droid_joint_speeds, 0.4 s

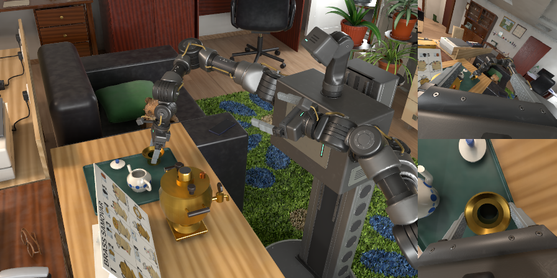R joints 111 71 -125 115 -66 -15 -28, 466 -501 46, 27 -11 -96, -36 -93 0, 89. L joints 98 51 -45 142 -39 -1 -32, 362 60 503, 25 -97 -7, -93 -26 28, 110. Torso joints 642. Base. Camera 1052 829 1094, -45 -70 -56, -84 54 1

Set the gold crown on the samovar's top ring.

[0.37, -0.04, 0.25, 0.16, -0.47, 0.35, 0.06, 0.29, 0.00, 0.00, 0.00, 0.00, 0.00, 0.00, 0.00, 0.00, 0.000, 0.000, 0.000, 0.000]
